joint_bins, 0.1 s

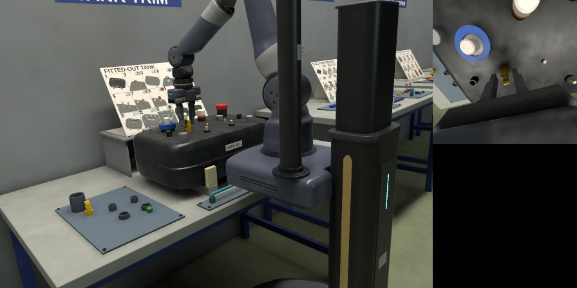R joints -15 24 103 0 52 15, 418 97 218, 1 0 -100, 0 -100 0, 34. Torso joints 495. Base. Camera -521 791 447, 73 -64 -26, -67 -74 -7

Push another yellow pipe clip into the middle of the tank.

126 123 124 128 137 132 79 128 128 128 128
